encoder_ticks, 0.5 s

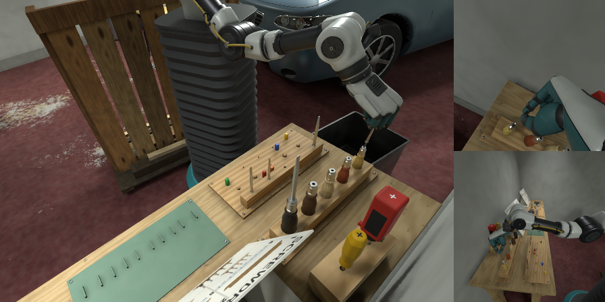R joints 46 13 62 10 -70 18, 671 -337 191, 7 20 -98, 94 -34 0, 0, tips 15 38 124, 17 52 126, 6 45 64, -10 42 58, -22 41 52. Torso joints 432. Base. Camera 654 -923 598, -43 60 -68, 85 51 -9
2575,2190,2757,2164,1248,2248,0,15,38,124,17,52,126,6,45,64,-10,42,58,-22,41,52,432,0,0,2048

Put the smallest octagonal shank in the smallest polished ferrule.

2551,2190,2766,2166,1263,2251,0,17,44,122,18,45,123,6,45,64,-11,42,57,-21,40,53,432,0,0,2048
